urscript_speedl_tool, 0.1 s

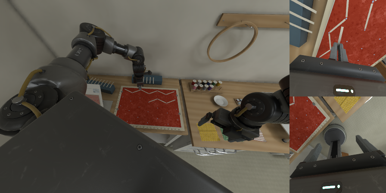R 292 411 105, 0 100 0, 85 0 -53, 110. L -40 621 507, 0 100 0, 16 0 -99, 6. Base. Head 32 56. Camera 1519, 0 83 56, 100 0 0

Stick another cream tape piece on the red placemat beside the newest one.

speedl(in_tool([0.000, 0.000, 0.000, 0.00, 0.00, 0.00]), a=5) # right
rq_move(0) # right
speedl(in_tool([0.028, 0.101, 0.052, -0.02, -0.03, 1.20]), a=5) # left
rq_move(247) # left
set_base([0.000, 0.000, 0.00])
set_head([0.00, 0.00])
